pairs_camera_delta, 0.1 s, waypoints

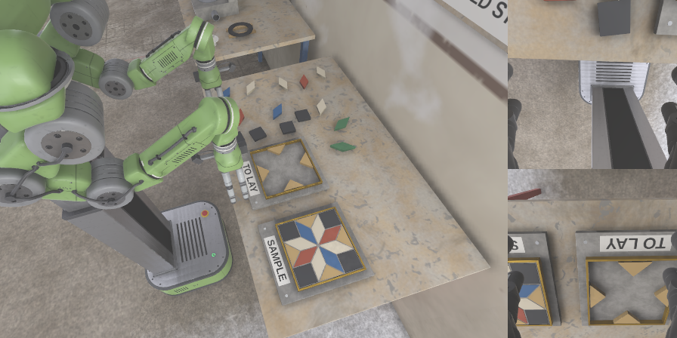R -62 22 799, 6 55 83, -28 -79 54, 126, tips 18 -74 147, 18 74 147, -18 74 147, -18 -74 147. L -138 -244 980, 6 55 83, 28 79 -54, 126, tips 18 74 147, 18 -74 147, -18 -74 147, -18 74 147. Base. Camera 867, -6 -55 -83

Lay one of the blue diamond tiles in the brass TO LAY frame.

R: position x=-1 y=+0 z=+0 | L: position x=+8 y=-9 z=+14 grip=-11 thumb thumb_x=+0 thumb_y=-11 thumb_z=+0 index index_x=+0 index_y=+11 index_z=+0 middle middle_x=+0 middle_y=+11 middle_z=+0 ring ring_x=+0 ring_y=-11 ring_z=+0 | base forward=+0 left=+0 turn_left=+0.0
